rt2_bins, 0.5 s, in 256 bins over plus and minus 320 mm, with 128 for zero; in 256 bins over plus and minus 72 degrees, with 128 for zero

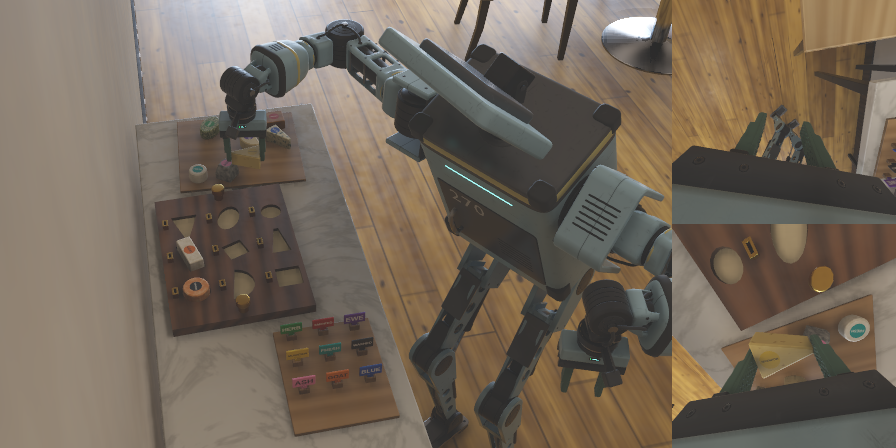R 274 -608 101, -1 0 -100, 74 -68 0, 70. L 329 391 181, 0 0 -100, 59 -81 0, 48. Base. Camera 1306 750 1441, -52 -52 -68, -72 70 1

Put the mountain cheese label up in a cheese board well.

0 168 134 128 128 128 210 114 128 128 128 128 128 128 144 128 128 128
